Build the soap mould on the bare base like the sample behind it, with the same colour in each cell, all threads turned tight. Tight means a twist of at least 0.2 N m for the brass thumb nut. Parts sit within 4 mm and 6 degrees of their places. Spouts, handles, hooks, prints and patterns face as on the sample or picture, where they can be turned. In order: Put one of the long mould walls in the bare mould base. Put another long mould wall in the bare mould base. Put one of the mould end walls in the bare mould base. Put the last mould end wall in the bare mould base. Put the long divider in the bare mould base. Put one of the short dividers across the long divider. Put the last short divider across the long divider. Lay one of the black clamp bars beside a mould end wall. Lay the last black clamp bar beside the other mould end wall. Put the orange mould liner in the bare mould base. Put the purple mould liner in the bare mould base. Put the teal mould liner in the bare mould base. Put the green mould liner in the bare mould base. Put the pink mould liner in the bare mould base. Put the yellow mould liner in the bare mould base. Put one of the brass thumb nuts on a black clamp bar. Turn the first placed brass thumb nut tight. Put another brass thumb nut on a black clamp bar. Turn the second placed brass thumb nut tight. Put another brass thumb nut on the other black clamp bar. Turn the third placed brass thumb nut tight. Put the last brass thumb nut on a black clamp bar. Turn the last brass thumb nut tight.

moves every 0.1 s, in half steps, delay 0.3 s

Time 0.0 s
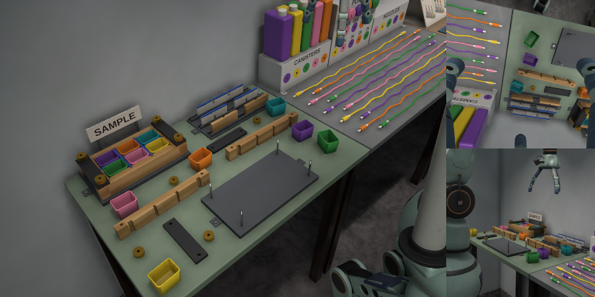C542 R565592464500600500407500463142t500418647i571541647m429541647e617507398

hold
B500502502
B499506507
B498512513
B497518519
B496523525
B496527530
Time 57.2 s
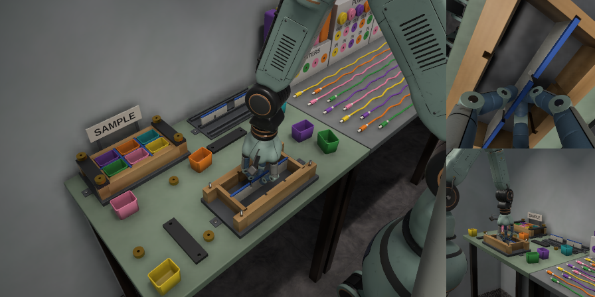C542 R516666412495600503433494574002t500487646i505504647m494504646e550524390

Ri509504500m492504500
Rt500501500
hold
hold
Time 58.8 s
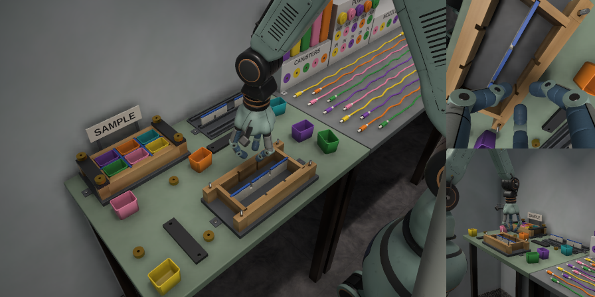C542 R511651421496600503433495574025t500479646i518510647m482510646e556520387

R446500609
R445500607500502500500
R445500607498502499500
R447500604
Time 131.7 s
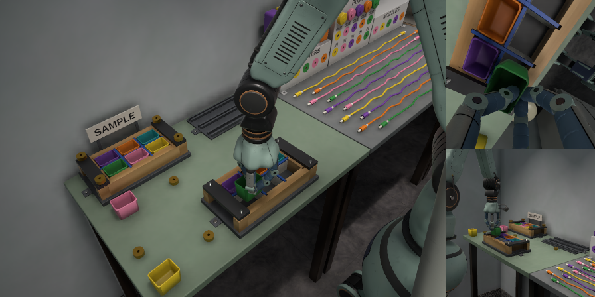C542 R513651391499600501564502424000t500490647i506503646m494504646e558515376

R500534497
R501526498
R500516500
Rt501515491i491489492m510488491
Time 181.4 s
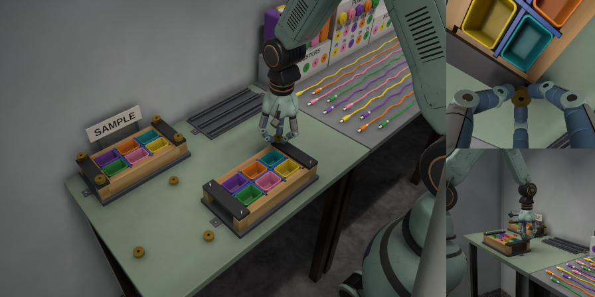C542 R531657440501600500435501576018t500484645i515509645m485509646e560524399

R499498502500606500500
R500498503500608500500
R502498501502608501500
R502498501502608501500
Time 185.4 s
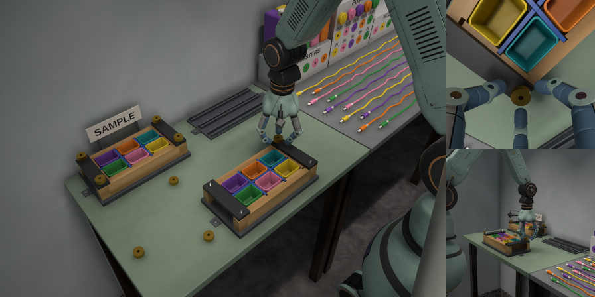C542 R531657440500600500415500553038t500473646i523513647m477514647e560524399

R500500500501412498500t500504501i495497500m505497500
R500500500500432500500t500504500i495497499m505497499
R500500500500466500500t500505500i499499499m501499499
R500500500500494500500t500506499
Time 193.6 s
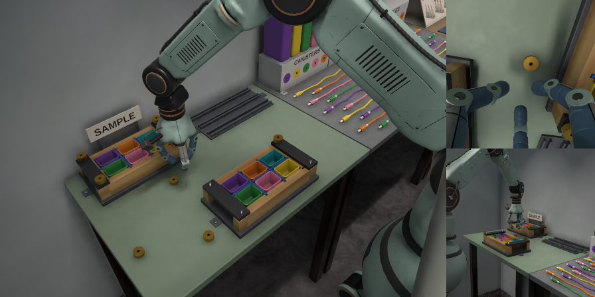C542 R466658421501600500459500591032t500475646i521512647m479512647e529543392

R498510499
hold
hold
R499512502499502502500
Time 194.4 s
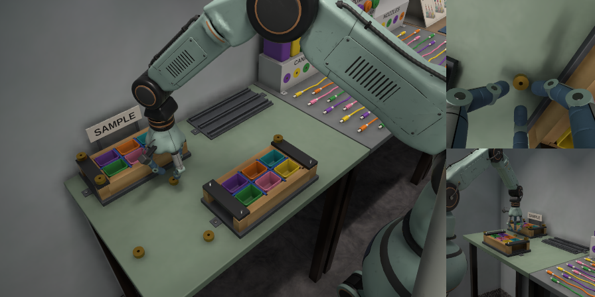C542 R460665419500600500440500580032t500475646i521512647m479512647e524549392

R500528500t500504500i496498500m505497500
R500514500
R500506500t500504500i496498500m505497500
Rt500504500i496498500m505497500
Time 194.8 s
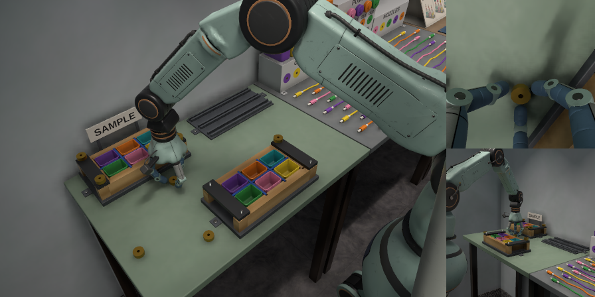C542 R460673419500600500442500581032t500476646i521512647m480512647e521554393

Rt500504500i496498500m505498500
Rt500505498i493496497m507496497
Rt500516492i479488487m521488487
Rt500526483i467481474m532481473
Rt500529481i465480470m535480469
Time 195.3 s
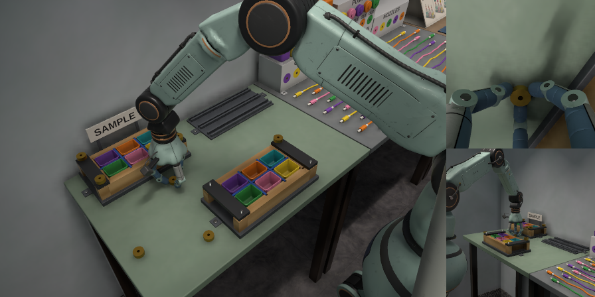C542 R460674420500600500442500581022t500480647i517510647m484509647e521555393

Rt500528482m534480470
Rt500527483i466480472m534480471
R500500500
R500490500
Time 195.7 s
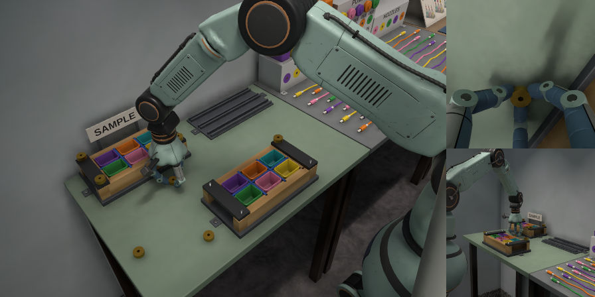C542 R460674419500600500442500581018t500482645i515509645m486508646e521555393

R503474500500498500500
R513456500500490500500
R526444500500476500500
R547452500500458500500
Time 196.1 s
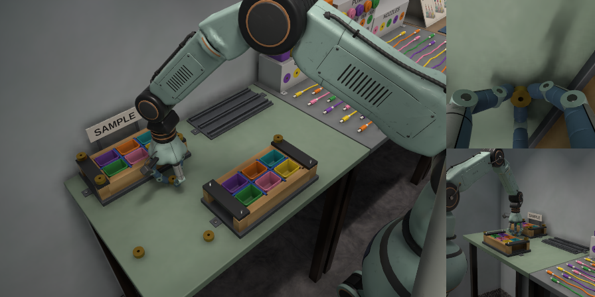C542 R460672420500600500442500581018t500483645i515509645m486508646e521555393

R564470498500444500500
R570480501498436499500
R572484500498432499500
R571486499501434498500
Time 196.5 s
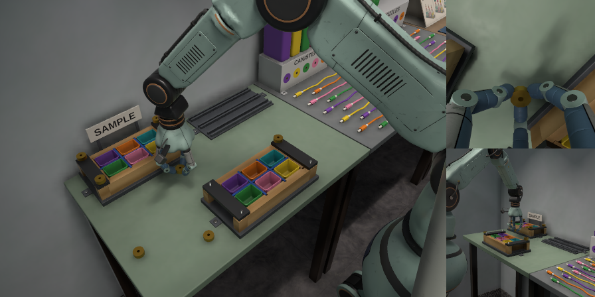C542 R468662419499600500424499565018t500483645i515509645m486508646e527545392

R572484498501434498500
R572484498500434500500
R570486501500434500500
R570484501500434497500
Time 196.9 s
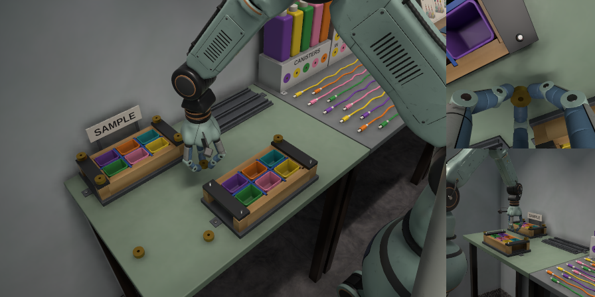C542 R484659419499600500402499520018t500483645i515509645m486508646e536535391

R572484498500434497500
R571486499501434498500
R571486499500434500500
R572484500498434499500
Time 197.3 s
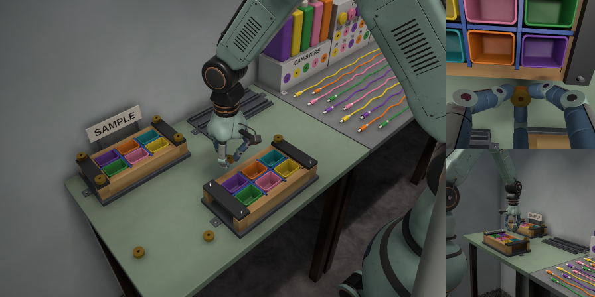C542 R499655419499600500405499470018t500483645i515509645m486508646e546527390

R572484500500434497500
R572484498501432498500
R569486498501434498500
R570486501501434498500
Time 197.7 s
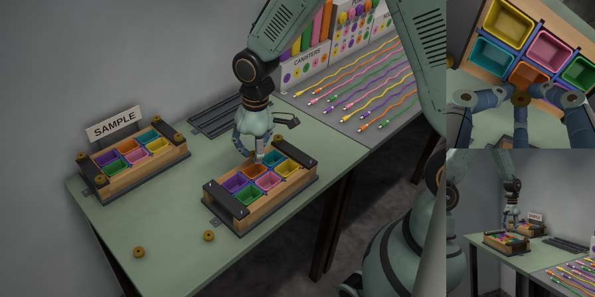C542 R515652419499600499431499428018t500483645i515509645m486508646e555521388

R572484500500432500500
R571484499498434499500
R571486499500434497500
R562490500501440498500
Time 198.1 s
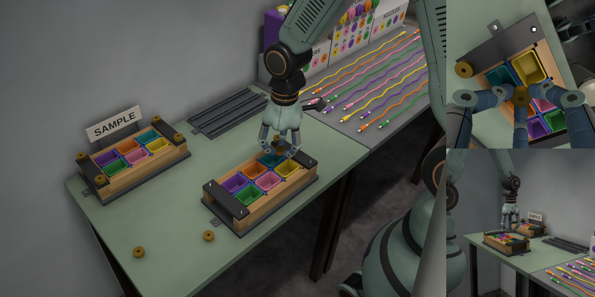C542 R531649419499600500475500403018t500483645i515509645m486508646e565515384

R552496499501450498500
R534508500501468498500
R516518500501484498500
R506514499
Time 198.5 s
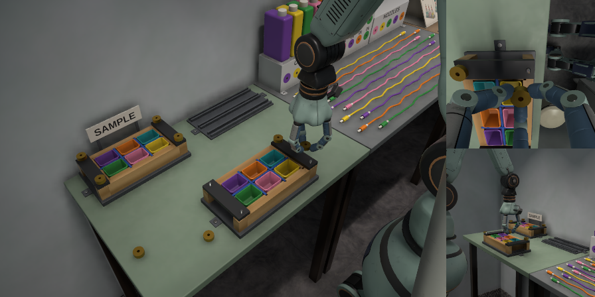C542 R546646419499600500521500402018t500483645i515509645m486508646e573512380

hold
hold
R500510500
R500520500
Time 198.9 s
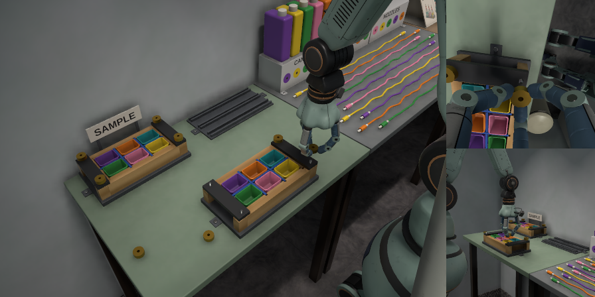C542 R549649419500600500532500405018t500483645i515509645m486508646e573512381

R497526500498500499500
R498528499
R500524500
R501518498
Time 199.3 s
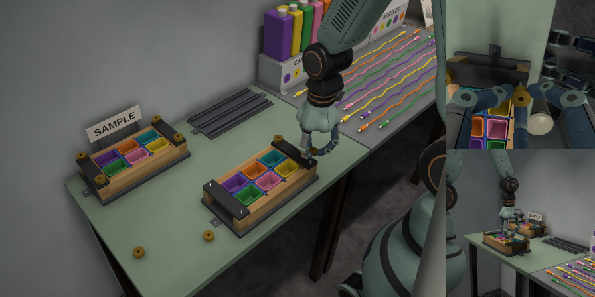C542 R549652419500600500532500405018t500483645i515509645m486508646e572513383

R500512500
R500510500
R500506500
hold
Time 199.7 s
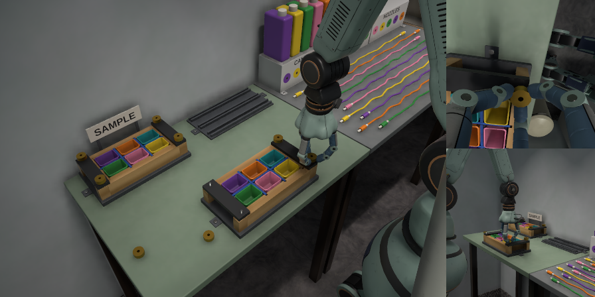C542 R549657419501600499532499405018t500483645i515509645m486508646e569515387

hold
R500502500500524500500
R500502500500550500500
R500502500500576500500
R500502500500600500500
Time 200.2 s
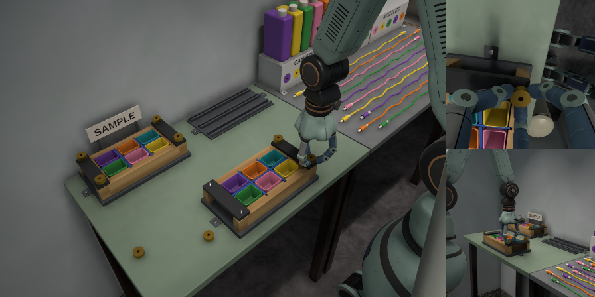C542 R549657419501600499530499404018t500483645i515509645m486508645e568516388

R500502500500608500500
R501502498500610500500
R501502498501614498500
R501502498501614498500
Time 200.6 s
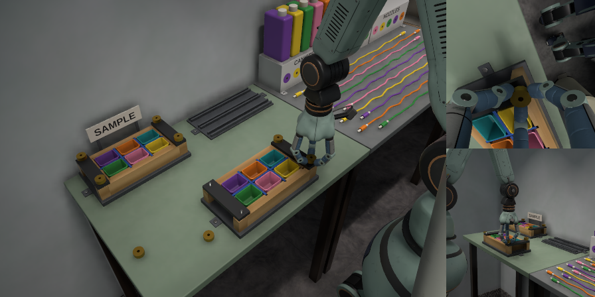C542 R549657419500600499468499405018t500482645i516509645m487508645e568516388

R501502498500610500500
R501502498500612500500
R500502497500612500500
R500502497500612500500
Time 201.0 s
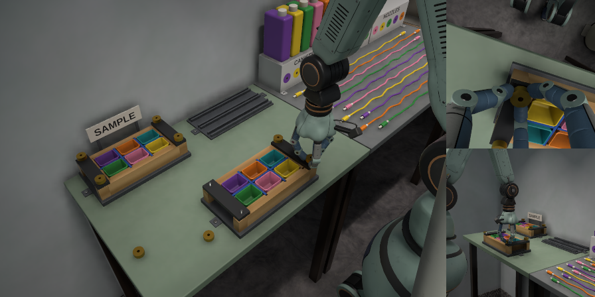C542 R549657419501600500408501460018t500482645i515509645m486508645e568516388

R500502497500612500500
R500502497500612500500
R500502497500612500500
R500502497500610500500
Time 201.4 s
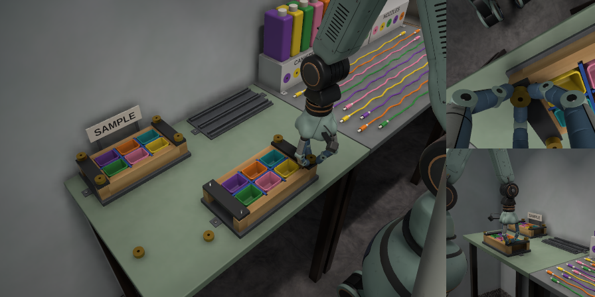C542 R549657419501600500409501542018t500482645i515509645m486508646e568516388

R500502497500610500500
R498502499500612500500
R498502499500610500500
R498502499502612501500
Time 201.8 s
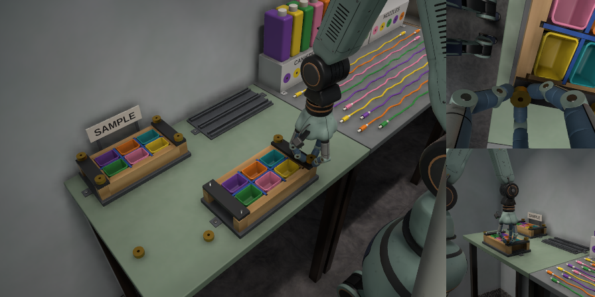C542 R549657419501600500471500596018t500483645i515509645m486508646e568516388

R498502499502612501500
R498502499500610500500
R497502500500610500500
R497502500500612500500
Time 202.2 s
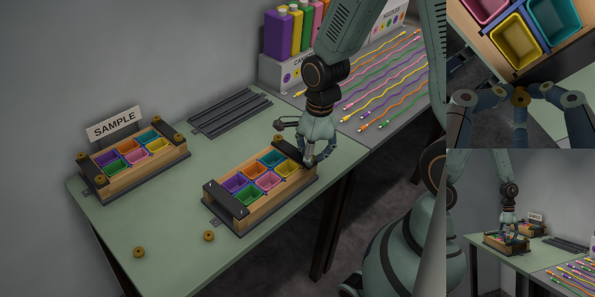C542 R549658419500600500551500586018t500483645i515509645m486508646e568516388

R497502500500612500500
R497502500500610500500
R499502502502612501500
R499502502502608501500t500521489i472484481m527484480
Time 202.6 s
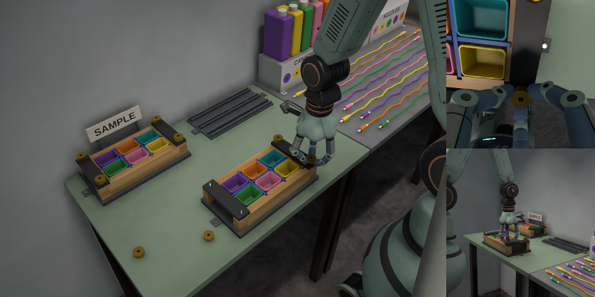C542 R549658418501600499598499520018t500483645i515509645m486508646e568516388

R499502502500584500500t500507497i490494495m510494495
R499502502500558500500t500499500i501500500m499500500
R500502500500530500500t500497500i502501500m498501500
R500502500500510500500t500495500i504502500m496502500
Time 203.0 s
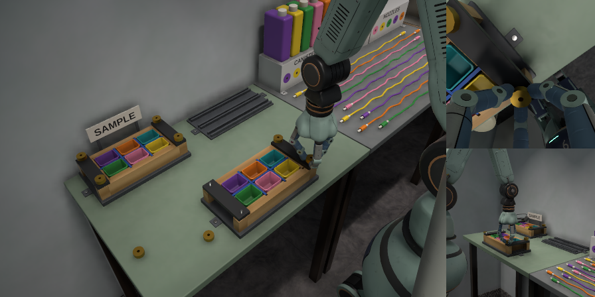C542 R549658418500600500583500444018t500482645i515509646m486508646e568516388

Rt500493500i505503500m493504500
Rt500495501m493504501
R500498500500498500500t500494501i506504501m493504501
R500496500500486500500
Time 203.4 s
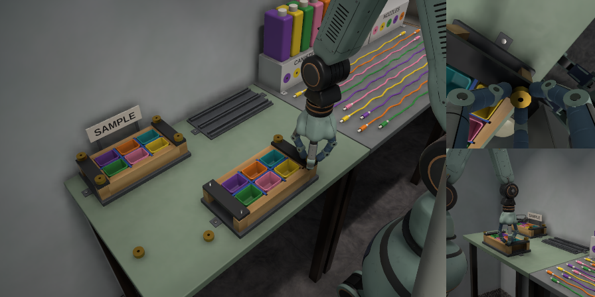C542 R549658419500600499570500429027t500478645i519511646m483510646e568516389

R500496503501466498500m497501500
R500498503500438500500
R500498500500412500500
R500500500500398500500
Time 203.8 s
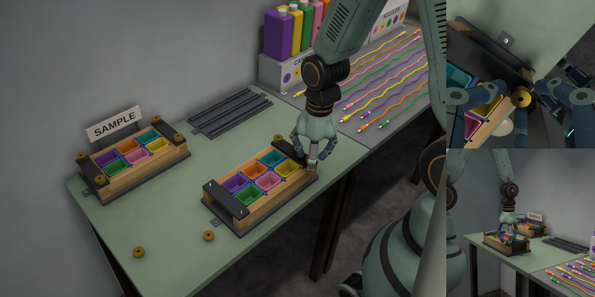C542 R549657419500600500576499435041t500471646i525514647m475515647e568516388

R500500500500392500500
R500500500500392500500
R500500500500390500500
R500500500498392499500
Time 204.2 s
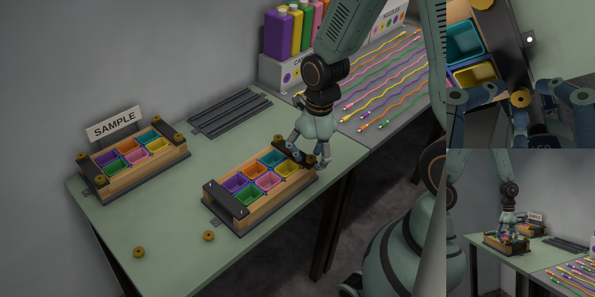C542 R549657419501600500600499497043t500471647i525515647m474515647e568516388

R500500500498394499500
R500500500500394500500
R500500500499390502500
R500500500499390502500
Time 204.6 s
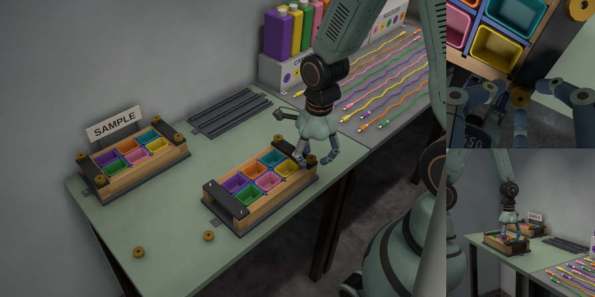C542 R549657419501600500570499571043t500471647i525515647m474515647e568516388

R500500500500392500500
R500500500500392500500
R500500500498390499500
R500500500498392499500
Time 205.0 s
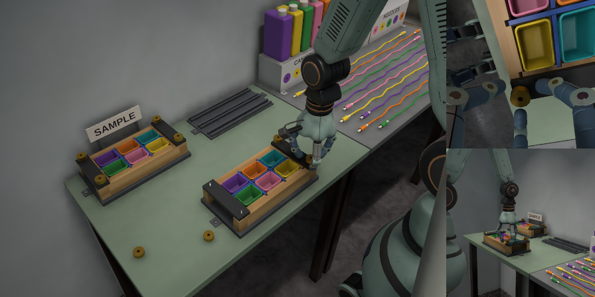C542 R549657419500600500495500600043t500471647i525515647m474515647e568516388

R500500500500390500500
R500500500500390500500
R500500500500394500500
R500500500500392500500
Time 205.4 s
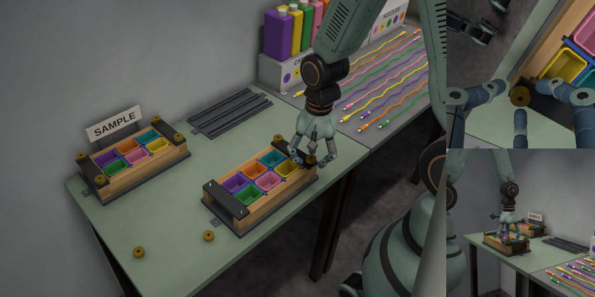C542 R549657419501600499423501564043t500471647i525515647m474515647e568516388

R500500500500390500500
R500500500500392500500
R500500500500392500500t500505500i495497500m505497500
R500500500500392500500
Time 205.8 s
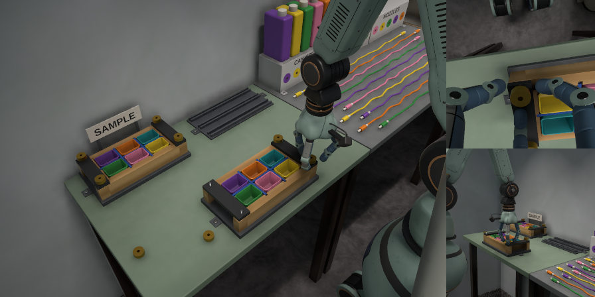C542 R549657419500600500401500487043t500471647i525515647m474515647e568516388

R500500500500390500500t500505500i495497500
R500500500500390500500t500505500i495497500m505497500
R500500500500394500500t500505500i495497500m505497500
R500500500500404500500t500505500i495497500m505497500
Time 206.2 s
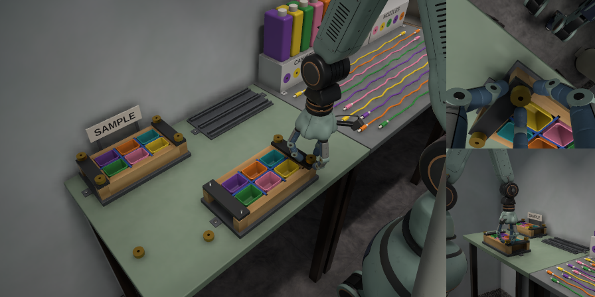C542 R549657419500600500442500418034t500475647i522513647m478512647e568516388

R500500500500420500500t500505500i495497500m505497500
R500500500500454500500t500501500i499499499m503499500
Rt500511495i485490491m515492492
R500500500500506500500t500522487i472482479m528485479
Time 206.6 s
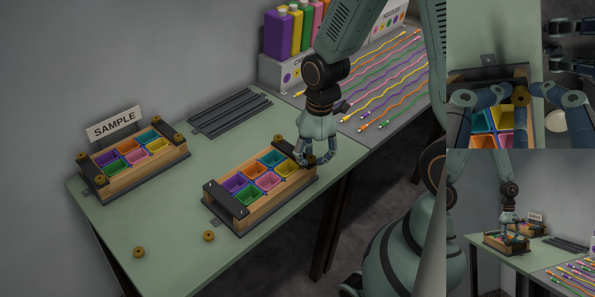C542 R549657419500600500515500401024t500480647i517511647m483509647e568516388

R500500500500518500500t500524486i470482478m530484478
R502500501500538500500t500521488i473484481m526486481
R502498501500560500500t500520489m525486482
R500498500500582500500t500521488i472483480m527484480
